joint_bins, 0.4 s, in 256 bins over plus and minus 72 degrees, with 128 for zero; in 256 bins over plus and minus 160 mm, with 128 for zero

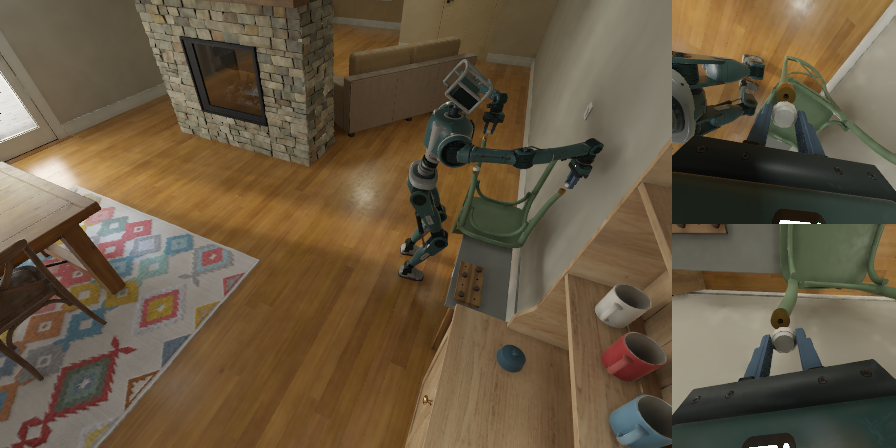R joints 104 26 -96 44 -82 99 -163, 618 -276 1104, 1 0 -100, -2 100 0, 33. L joints 132 62 -107 133 -62 92 164, 297 221 1106, 0 0 -100, 100 8 0, 33. Torso joints 415. Base. Camera -266 -1763 2033, -15 71 -69, 98 20 0

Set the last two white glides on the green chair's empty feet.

128 135 128 142 128 127 134 52 127 133 127 130 125 129 125 52 128 128 128 128
